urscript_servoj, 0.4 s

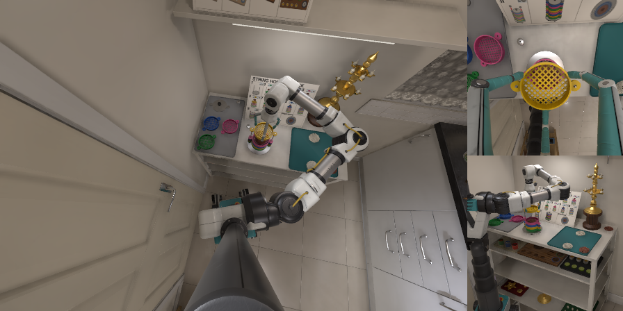R joints 96 62 -83 107 -85 100 8, 455 -262 200, 0 0 -100, -79 -61 0, 104, tips 0 -57 199, 51 30 199, -51 30 199. Torso joints 379. Base. Camera 49 -18 1017, 33 -5 -94, -17 -99 0
servoj([1.6723, 1.0908, -1.4414, 1.8758, -1.4833, 1.7527, 0.1420])
rq_move(103)
set_thumb([0.000, -0.057, 0.199])
set_index([0.051, 0.030, 0.199])
set_middle([-0.051, 0.030, 0.199])
set_torso([0.379])
set_base([0.000, 0.000, 0.0000])

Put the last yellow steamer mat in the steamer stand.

servoj([1.6060, 1.1025, -1.4655, 1.8930, -1.5363, 1.6828, 0.1396])
rq_move(124)
set_thumb([0.000, -0.033, 0.197])
set_index([0.018, 0.012, 0.195])
set_middle([-0.016, 0.011, 0.194])
set_base([0.000, 0.000, 0.0002])
